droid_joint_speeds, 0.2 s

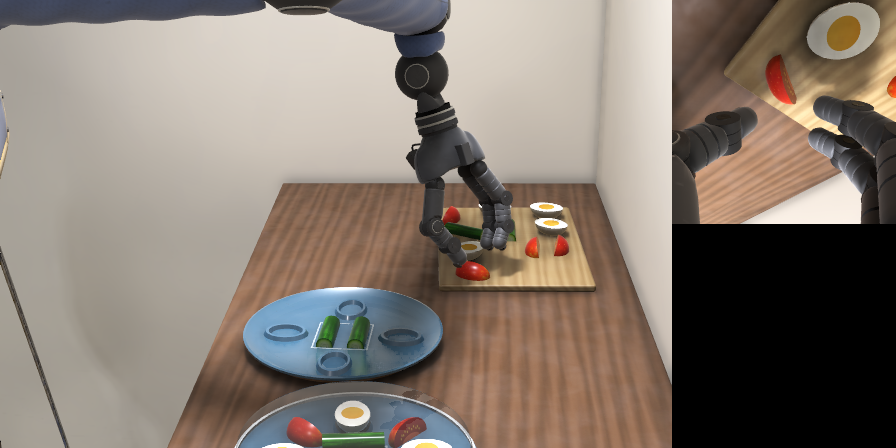R joints 97 33 -111 96 -80 -15 131, 851 -252 918, 23 -26 -94, 91 40 11, 45, tips 0 -34 177, 15 34 178, -15 33 178. Torso joints 733. Base. Camera 368 -1654 1529, 18 91 -36, 98 -21 -3

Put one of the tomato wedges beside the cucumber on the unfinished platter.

[0.00, 0.00, 0.00, 0.00, 0.00, 0.00, 0.00, 0.75, 0.000, -0.005, -0.002, 0.000, 0.003, -0.002, 0.000, 0.004, -0.002, 0.000, 0.000, 0.000, 0.00]
